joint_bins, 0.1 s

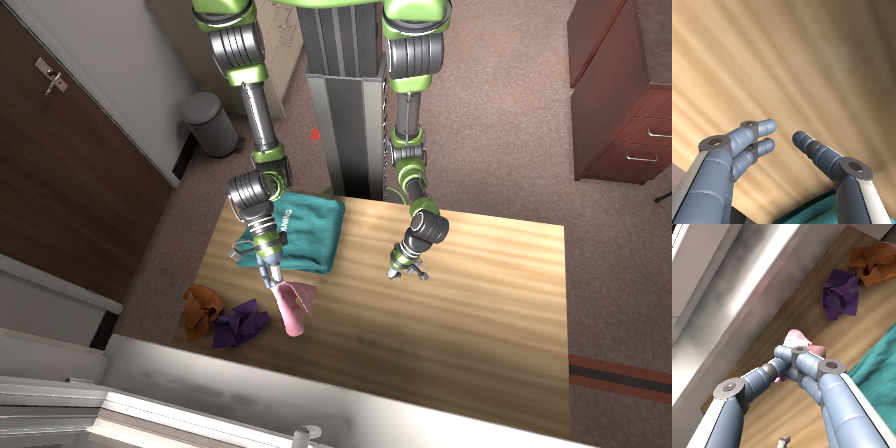R joints -20 24 122 10 -85 152, 616 -33 1152, 46 0 -89, -63 -71 -33, 0, tips 0 -1 143, 12 -1 145, -12 4 147. L joints 17 -5 121 35 -93 127, 448 268 903, 0 0 -100, 71 -71 0, 18, tips 0 18 146, 12 -17 147, -12 -17 147. Torso joints 648. Base. Camera 843 275 2022, -41 -19 -89, -21 97 -11

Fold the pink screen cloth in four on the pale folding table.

128 128 128 128 128 128 0 128 128 128 128 128 128 128 128 128 128 128 128 128 128 128 36 128 128 128 128 128 128 128 128 128 128 128 128 128
